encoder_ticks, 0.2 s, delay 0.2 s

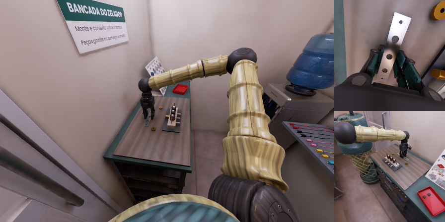R joints 125 51 48 111 -74 -70 92, 696 -286 31, 0 1 -100, -69 -72 0, 34. Torso joints 563. Head -34 38. Camera 122 -49 545, 65 -44 -62, -56 -83 0
3473,2627,2591,3307,1211,1248,3100,34,563,1660,2480

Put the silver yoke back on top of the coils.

3473,2630,2601,3308,1212,1238,3101,28,563,1661,2480
